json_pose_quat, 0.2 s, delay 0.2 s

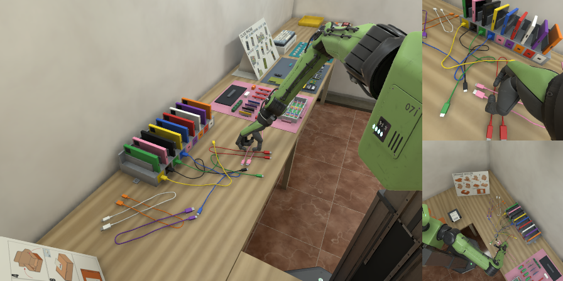R 236 -489 39, -1 34 -94, 87 -46 -17, 13, tips 17 27 106, 17 67 107, 6 43 74, -10 40 66. Base. Camera 476 339 789, -7 -77 -63, -99 12 -2
{"arm": {"position": [0.236, -0.489, 0.039], "rotation": [0.150, -0.850, -0.498, -0.084], "gripper": 0.013, "thumb": [0.017, 0.027, 0.106], "index": [0.017, 0.067, 0.107], "middle": [0.006, 0.043, 0.074], "ring": [-0.010, 0.040, 0.066]}, "base": [0.000, 0.000, 0.000]}

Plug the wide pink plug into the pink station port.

{"arm": {"position": [0.231, -0.485, 0.030], "rotation": [0.158, -0.855, -0.477, -0.126], "ring": [-0.010, 0.041, 0.066]}}
